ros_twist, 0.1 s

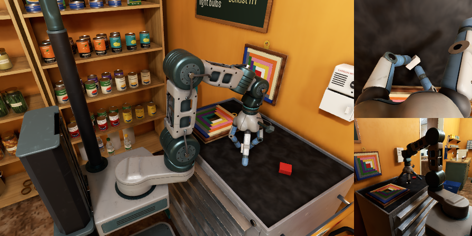R 502 -68 988, -1 0 -100, -77 63 0, 21, tips 0 -20 157, 124 0 139, 0 20 158, -124 0 138. Base. Camera -34 -585 1567, 35 77 -54, 90 -43 -2

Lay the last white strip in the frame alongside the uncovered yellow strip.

twist: {linear: {x: 0.001, y: 0.000, z: -0.018}, angular: {x: -0.01, y: -0.05, z: 0.00}}
gripper: {position: 0.014}
thumb: {thumb_x: 0.000, thumb_y: 0.000, thumb_z: 0.000}
index: {index_x: 0.000, index_y: 0.000, index_z: 0.000}
middle: {middle_x: 0.000, middle_y: 0.000, middle_z: 0.000}
ring: {ring_x: 0.000, ring_y: 0.000, ring_z: 0.000}
cmd_vel: {linear: {x: 0.000, y: 0.000}, angular: {z: 0.00}}
